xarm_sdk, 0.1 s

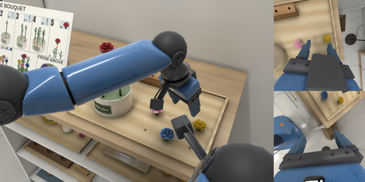R 331 -196 985, 44 19 -88, 84 -42 34, 94. L 572 -82 943, 38 -14 -91, -35 -94 0, 58. Base. Camera 90 -211 1375, 67 40 -62, 51 -86 -1
right.set_servo_cartesian([331.4, -196.2, 984.7, 158.9, -20.2, 71.2])
right.set_gripper_position(850)
left.set_servo_cartesian([572.1, -81.9, 942.7, 180.0, -23.8, -20.7])
left.set_gripper_position(527)
base.move(0.0, 0.0, 0.0)

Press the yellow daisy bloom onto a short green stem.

right.set_servo_cartesian([331.5, -196.2, 984.6, 158.9, -20.2, 71.2])
left.set_servo_cartesian([568.8, -107.2, 916.4, 180.0, -23.8, -27.2])
base.move(0.1, 0.0, 0.0)
